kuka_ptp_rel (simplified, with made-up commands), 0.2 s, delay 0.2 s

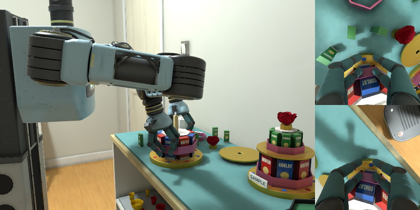R joints 81 2 -102 105 64 -88 -44, 354 67 78, 26 -5 -96, -83 50 -25, 21, tips 19 -19 131, 19 19 131, -19 20 131, -19 -19 132. L joints 103 65 -124 114 -93 53 17, 453 239 79, 16 -20 -97, 84 -49 24, 22, tips 19 19 131, 19 -19 131, -19 -19 130, -19 19 131. Torso joints 666. Base. Camera 195 -814 398, 14 97 -18, 99 -15 -2

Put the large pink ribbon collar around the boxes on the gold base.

R: PTP_REL {A1 -0.48, A2 -0.12, A3 -0.47, A4 -0.41, A5 -0.53, A6 0.42, A7 0.02}
R: GRIP(20.9)
R: SET_middle({middle_x 0.0, middle_y -0.2, middle_z 1.0})
R: SET_ring({ring_x 0.0, ring_y 0.2, ring_z -1.1})
L: PTP_REL {A1 -0.70, A2 -0.34, A3 -0.05, A4 -0.47, A5 -0.36, A6 -0.60, A7 0.07}
L: GRIP(22.0)
